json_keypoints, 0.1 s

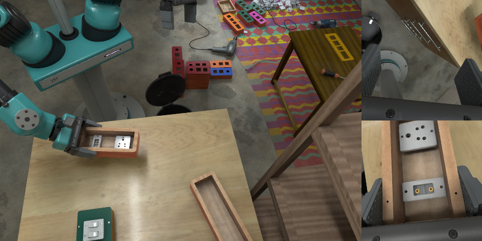R 639 -159 980, 49 65 -58, 80 -60 1, 79. L 536 230 1169, 41 -23 -88, 20 -92 33, 94. Camera 1078 -166 1707, -41 31 -86, 58 81 2
{"right": {"points": [579.2, -236.3, 1049.5, 599.2, -128.9, 979.4, 677.9, -188.5, 980.2]}, "left": {"points": [486.6, 257.2, 1274.9, 547.1, 177.3, 1187.7, 524.8, 282.6, 1150.2]}}

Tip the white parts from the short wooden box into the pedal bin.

{"right": {"points": [578.7, -237.2, 1050.4, 605.2, -134.4, 980.7, 671.4, -184.5, 981.4]}}
